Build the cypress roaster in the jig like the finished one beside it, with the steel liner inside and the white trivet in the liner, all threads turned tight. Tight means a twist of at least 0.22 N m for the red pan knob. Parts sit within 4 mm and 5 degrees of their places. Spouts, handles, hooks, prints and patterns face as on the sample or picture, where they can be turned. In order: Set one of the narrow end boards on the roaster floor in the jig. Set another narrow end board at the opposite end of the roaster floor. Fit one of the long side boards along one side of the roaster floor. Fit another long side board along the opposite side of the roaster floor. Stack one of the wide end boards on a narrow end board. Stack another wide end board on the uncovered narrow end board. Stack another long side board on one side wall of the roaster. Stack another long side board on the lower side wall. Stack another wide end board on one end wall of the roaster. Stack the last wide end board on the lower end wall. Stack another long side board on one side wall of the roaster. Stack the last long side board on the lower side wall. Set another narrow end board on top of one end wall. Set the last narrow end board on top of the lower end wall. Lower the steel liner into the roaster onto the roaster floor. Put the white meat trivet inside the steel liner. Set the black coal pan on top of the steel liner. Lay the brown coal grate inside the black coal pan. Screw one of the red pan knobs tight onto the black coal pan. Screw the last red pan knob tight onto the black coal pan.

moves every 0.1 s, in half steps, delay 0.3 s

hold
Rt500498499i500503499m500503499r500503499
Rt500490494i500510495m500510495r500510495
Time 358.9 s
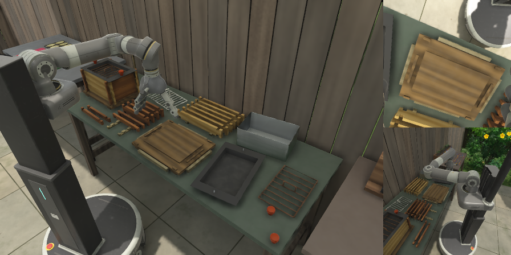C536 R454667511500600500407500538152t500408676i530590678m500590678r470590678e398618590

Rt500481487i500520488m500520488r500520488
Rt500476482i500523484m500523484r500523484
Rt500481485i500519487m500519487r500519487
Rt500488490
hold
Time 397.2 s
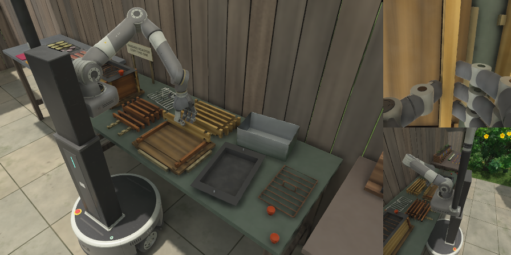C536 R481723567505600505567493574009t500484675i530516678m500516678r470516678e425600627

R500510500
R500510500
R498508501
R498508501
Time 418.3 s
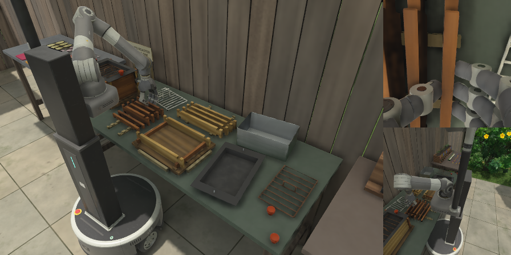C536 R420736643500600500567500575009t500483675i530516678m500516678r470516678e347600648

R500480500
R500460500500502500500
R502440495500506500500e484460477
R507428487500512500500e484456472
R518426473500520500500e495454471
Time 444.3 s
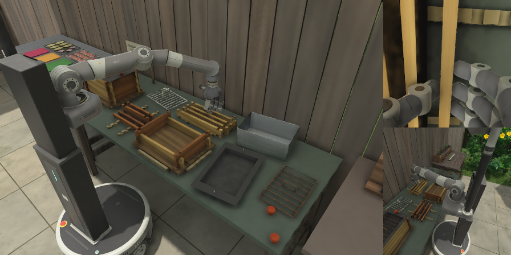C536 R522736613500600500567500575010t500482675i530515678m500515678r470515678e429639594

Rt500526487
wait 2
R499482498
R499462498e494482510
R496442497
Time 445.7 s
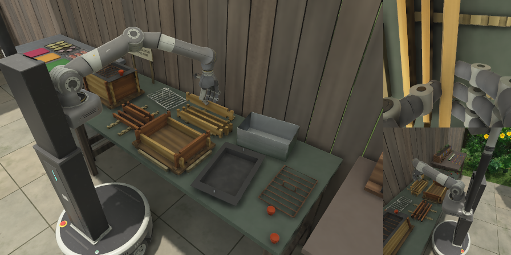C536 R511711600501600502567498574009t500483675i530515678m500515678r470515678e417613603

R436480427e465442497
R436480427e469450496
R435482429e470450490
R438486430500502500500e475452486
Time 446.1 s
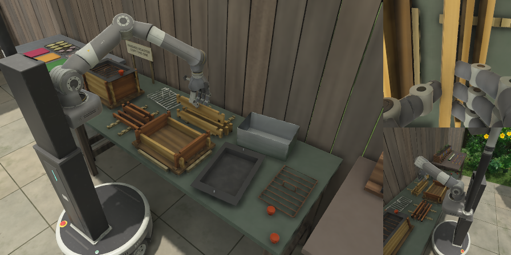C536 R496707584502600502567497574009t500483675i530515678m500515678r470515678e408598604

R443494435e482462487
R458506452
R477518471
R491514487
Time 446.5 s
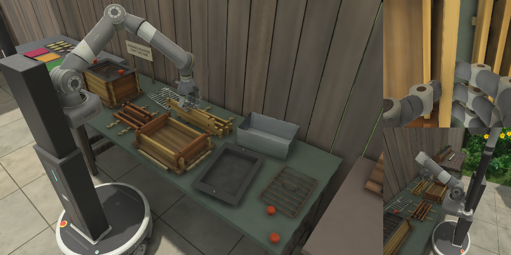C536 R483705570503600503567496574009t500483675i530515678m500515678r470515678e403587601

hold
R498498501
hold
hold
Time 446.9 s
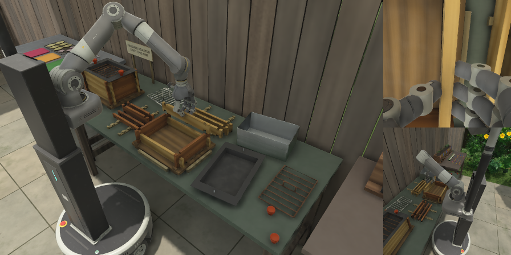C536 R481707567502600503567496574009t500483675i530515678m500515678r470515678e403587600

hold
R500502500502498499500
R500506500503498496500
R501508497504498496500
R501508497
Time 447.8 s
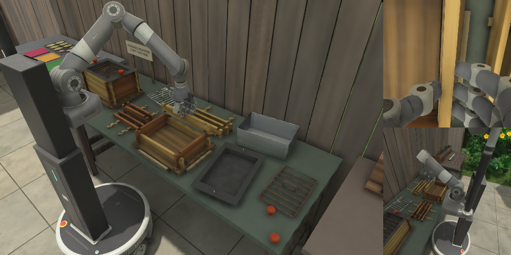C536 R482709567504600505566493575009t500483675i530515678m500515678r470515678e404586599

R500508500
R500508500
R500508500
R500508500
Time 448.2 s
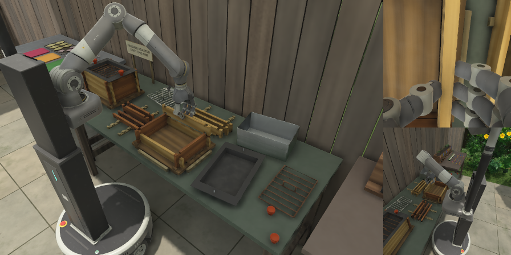C536 R482712567504600505566493575009t500483675i530515678m500515678r470515678e405588600

R498508501
R498508501
R500510500
R499510498
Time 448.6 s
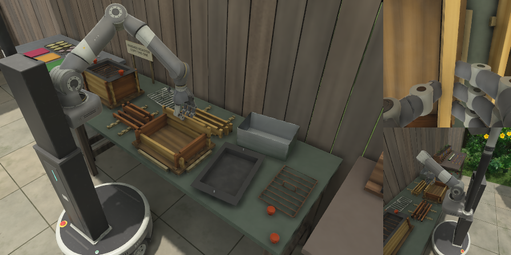C536 R482714567504600505566493575009t500483675i530515678m500515678r470515678e406589600

R499508498
hold
hold
R500502500t500518492i500489496m500489495r500489495
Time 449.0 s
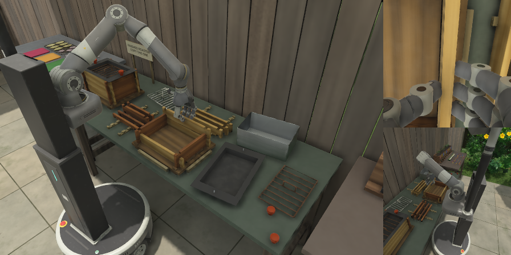C536 R481716567504600505566493575009t500483675i530515678m500515678r470515678e406590600

Rt500505498i500497499m500497499r500497499
Rt500499500i500501500m500501500r500501500
Rt500498500i500502500m500502500r500502500
Rt500497500i500503500m500503500r500503500
Rt500497500i500503500m500503500r500503500
Rt500497500i500503500
Rt500499500m500503500r500503500
Rt500499500
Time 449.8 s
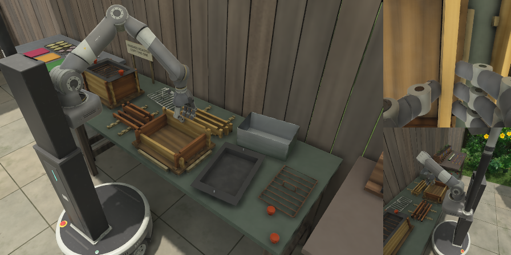C536 R481716567504600505566493575016t500479675i530518678m500518678r470518678e407590600

Ri500501500
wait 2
R500482500e491496504
R501464502t500499501
R507458510
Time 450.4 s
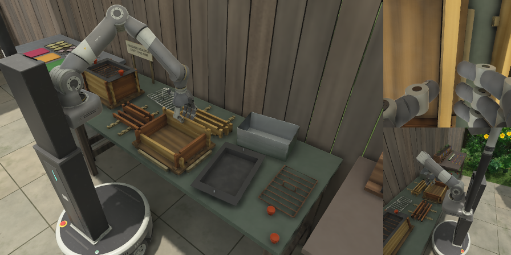C536 R481717567504600505566493575021t500477675i530521678m500522678r470521678e407590600

R519462520498500501500
R539482541
R554504562497502504500
R563518571e525560523
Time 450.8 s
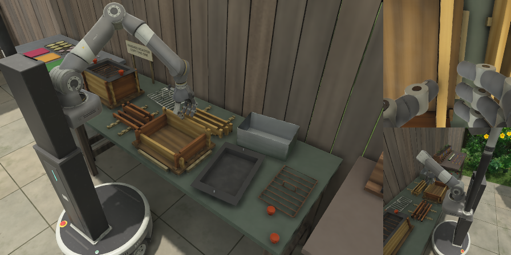C536 R484708570504600504566494575022t500476676i530521678m500522678r470521678e404587600

R563522571498500501500e528564520
R562524570498500501500e530562512
R562524570498500501500e534564505
R564526569e536566500
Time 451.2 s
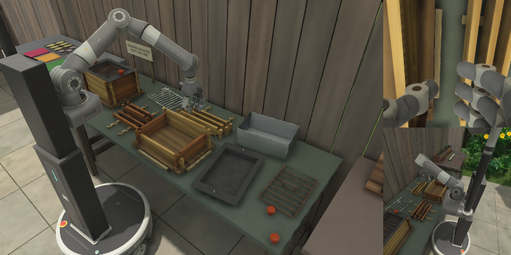C536 R496711584502600502567497575022t500476676i530521678m500522678r470521678e408598604

R560530566500500500500
R551542557500500500500
R541554546500500500500
R525554528500500500500
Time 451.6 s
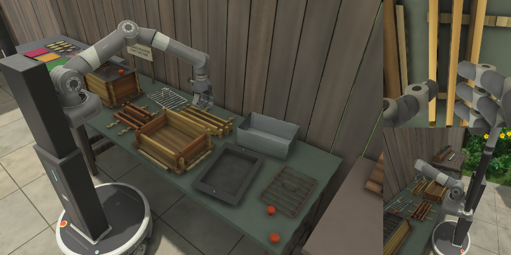C536 R510717599500600500567499575022t500476676i530521678m500522678r470521678e417614604

R513542512
R505522502
hold
hold
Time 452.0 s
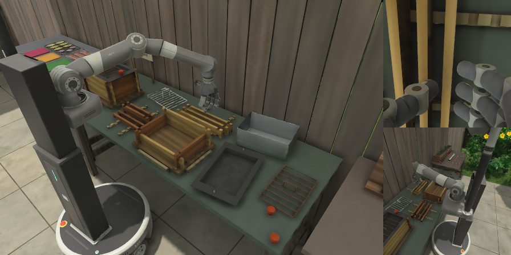C536 R516727606499600499567501574022t500476676i530521678m500522678r470521678e423626601

hold
R499514498
R499530498
R499536498
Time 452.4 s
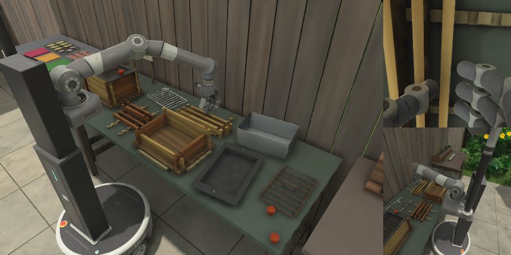C536 R516728606500600500567500574022t500476676i530521678m500522678r470521678e423626601

R500530500
R499518498e500520504
Re498512505
hold
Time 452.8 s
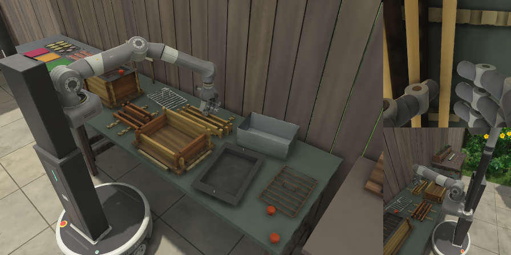C536 R516735606500600500567500574022t500476676i530521678m500522678r470521678e424630601

hold
R500500500t500505500i500496500m500495500r500495500
Rt500506500i500495500r500494500
Rt500506500i500495500m500494500r500494500
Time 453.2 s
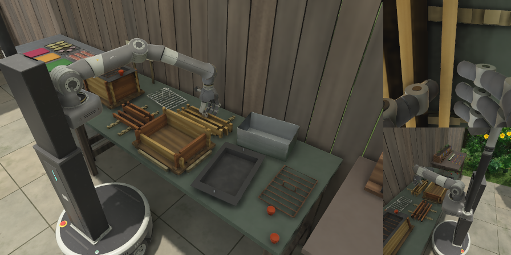C536 R516736606500600500567500574022t500476676i530521678m500522678r470521678e423631601

Rt500500499i500495500m500494500r500494500
Rt500502499i500499499m500499499r500498499
Rt500512495i500495498m500495498r500494497
Rt500524490i500491496m500491496r500490495
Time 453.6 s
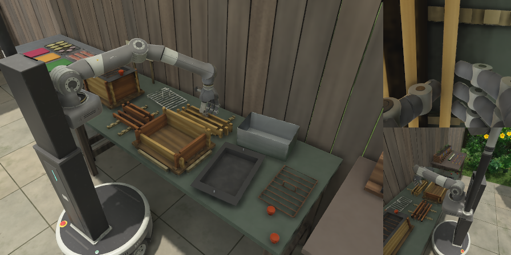C536 R516736606500600500567500574013t500480677i530517678m500516679r470516679e423631602

Rt500530485i500486494m500486494r500485494
Rt500528486
Rm500485494
hold
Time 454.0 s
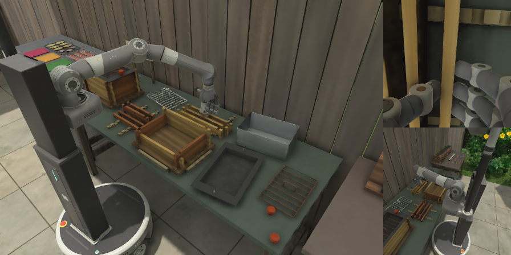C536 R516736606500600500567500574010t500483675i530516678m500516678r470516678e423632602

hold
R500478500
R500456500
R500432500
R497418499
R495404494
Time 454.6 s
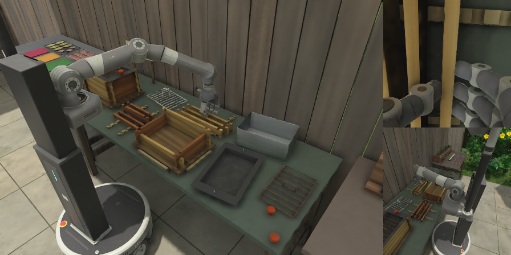C536 R516733606500600500567500574009t500483675i530516678m500516678r470516678e423629602

R487396488
R479396477e471434505
R470404466
R454424449500500500500
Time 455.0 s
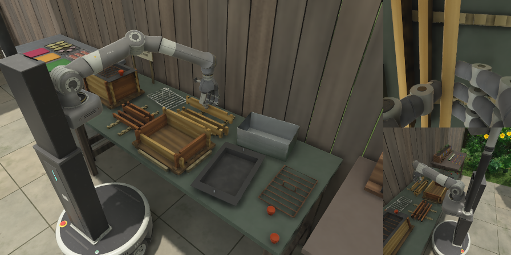C536 R515712604501600500567499574009t500483675i530516678m500516678r470516678e419615602

R442446433
R431472425
R429492421501500502500e459446498
R429506421
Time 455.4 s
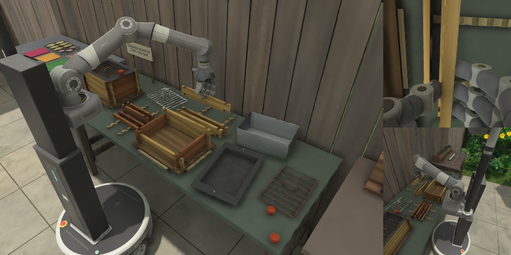C536 R505695594501600501567498574009t500483675i530516678m500516678r470515678e410598603

R428510420
R426512421
R426510419500500500500e475462486
R428510420
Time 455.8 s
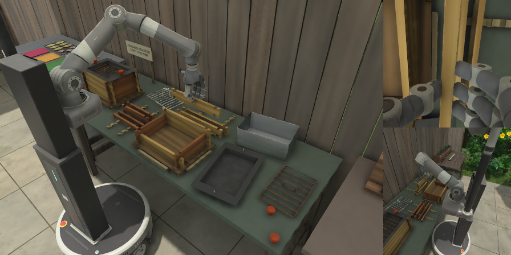C536 R492695579501600502567498574009t500483675i530516678m500516678r470515678e402586601

R428510420
R428510420
R428510420e491470473
R429512421e495474473
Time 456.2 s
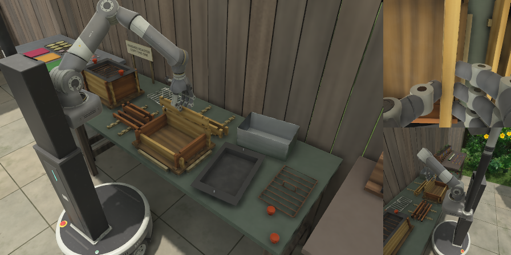C536 R475697561502600503567497574009t500483675i530516678m500516678r470515678e397577596

R429514421e501474466
R433518424500500500500e506478463
R437522429e512484462
R453526447t500526487r500484493e519494470
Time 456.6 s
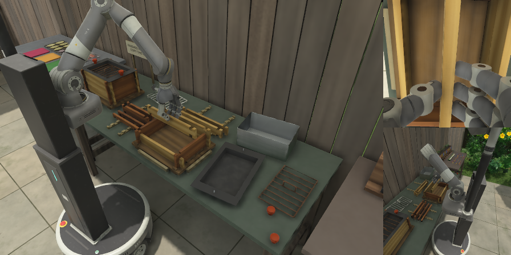C536 R458701541502600502567497574009t500483675i530516678m500516678r470515678e396570589

R470526468e520502481
R487516487e513504494
Re504502500
R500498500
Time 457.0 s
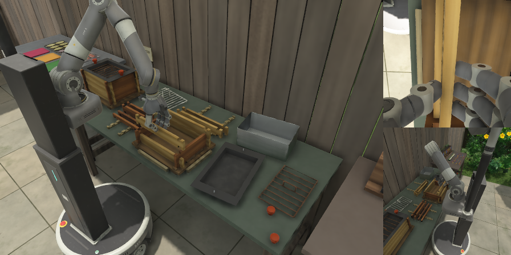C536 R448706530502600503567496575009t500483675i530516678m500516678r470515678e400568582

hold
R500500500
R500504500502500499500
R500508500
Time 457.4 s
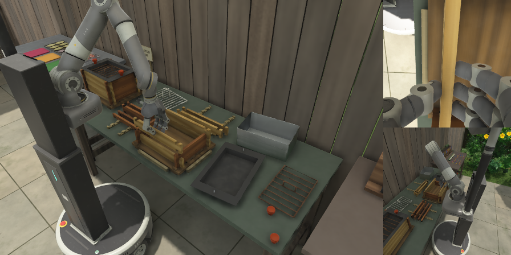C536 R447707529502600502567497575009t500483675i530516678m500516678r470515678e400569581

R499510498501500497500
R500510500
R500508500
R500510500
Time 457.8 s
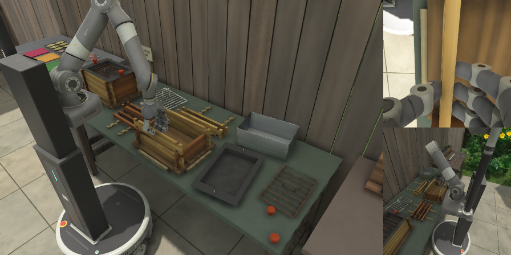C536 R447709529503600503566495575009t500483675i530516678m500516678r470515678e402569580

R500510500
R500510500
R500510500
R500510500
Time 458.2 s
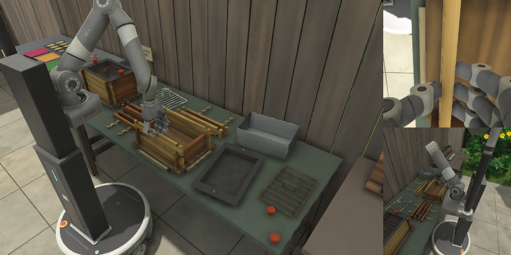C536 R447712529503600503566495575009t500483675i530516678m500516678r470515678e403570580

R500508500
R500508500
R498510501
R499510498
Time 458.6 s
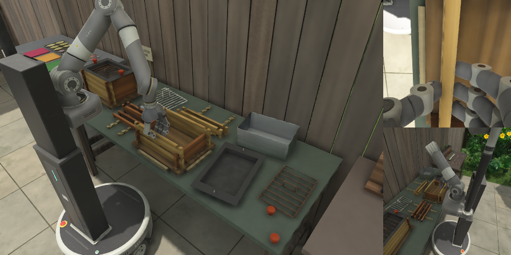C536 R447714529503600503566495575009t500483675i530516678m500516678r470515678e405571580

R499508498
R500504500
hold
hold
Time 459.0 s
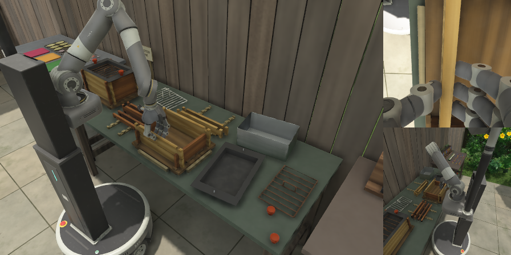C536 R447716529503600503567495575009t500483675i530516678m500516678r470515678e407573580

R500498500
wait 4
R500500500t500516493i500491497m500490496r500490496
Rt500503499i500498499m500498499r500498499
Rt500499500i500501500m500501500r500501500
Rt500498500i500502500m500502500r500502500
Rt500497500i500503500m500503500r500503500
Rt500497500i500503500m500503500r500503500
Rt500497500i500503500
Ri500501500m500502500r500502500
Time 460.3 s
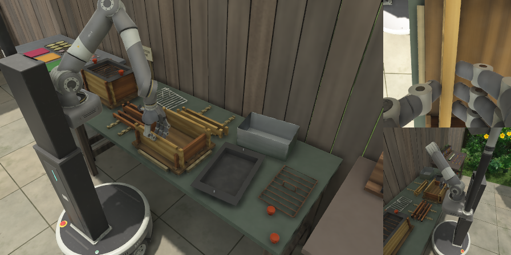C536 R447716529503600503566495575016t500480676i530519678m500519678r470519678e407573580

Ri500501500
Rt500499500
hold
Rt500499500
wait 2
R500482500
R497462504
R491458518
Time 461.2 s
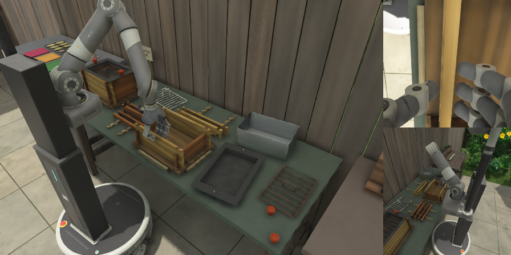C536 R447716529503600503566495575021t500477676i530521678m500521678r470521678e407573580

R484464539
R475480566499500503500
R465494587e436492550
R461504596
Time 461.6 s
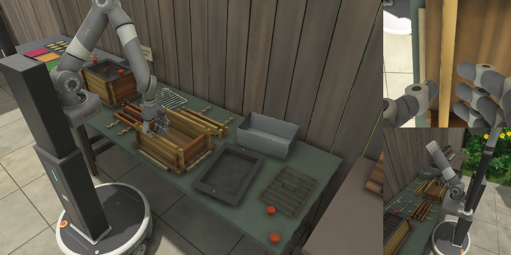C536 R445708533504600503566495575021t500476676i530521678m500521678r470521678e398567581

R461510596
R460512594498500501500
R460512594e436508546
R462512598e437512543
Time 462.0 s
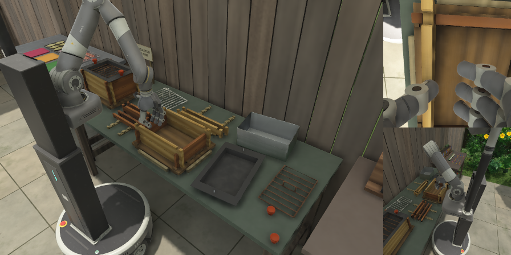C536 R438708550503600503567496575021t500476676i530521678m500521678r470521678e383565591

R461514596501500502500e438512538
R460514594e437514534
R461512596501500502500
R462512598
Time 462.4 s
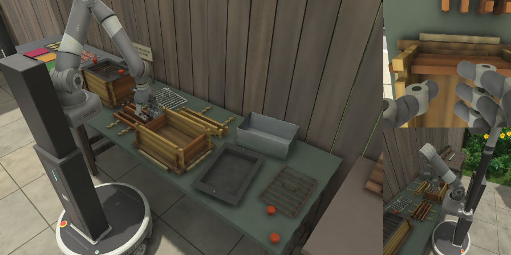C536 R428711574502600501567498574021t500477676i530521678m500521678r470521678e369567601

R463512595
R462512593501500502500e440524528
R463514595
R461518596498500501500
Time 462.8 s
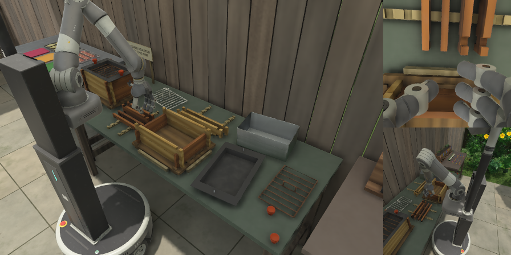C536 R421714593502600501567498574021t500476676i530521678m500521678r470521678e354571608

R462524593
R464534585
R470542573501500502500e473546531
R480544550
